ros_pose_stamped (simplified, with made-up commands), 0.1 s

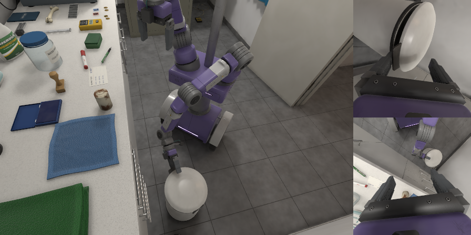R 426 -53 1097, 0 0 -100, 0 100 0, 94. L 548 123 406, 50 68 -54, 24 49 84, 94. Camera 900 301 1434, -53 -29 -80, -52 86 3
right_pose: {position: {x: 0.4265, y: -0.0532, z: 1.0969}, orientation: {x: 0.000, y: -1.000, z: 0.000, w: 0.000}}
right_gripper: {position: 0.0940}
left_pose: {position: {x: 0.5477, y: 0.1230, z: 0.4063}, orientation: {x: 0.233, y: 0.846, z: 0.448, w: 0.172}}
left_gripper: {position: 0.0940}

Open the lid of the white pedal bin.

right_pose: {position: {x: 0.4365, y: -0.0570, z: 1.0917}, orientation: {x: 0.000, y: -1.000, z: 0.000, w: -0.007}}
left_pose: {position: {x: 0.5527, y: 0.1321, z: 0.4474}, orientation: {x: 0.232, y: 0.854, z: 0.434, w: 0.167}}
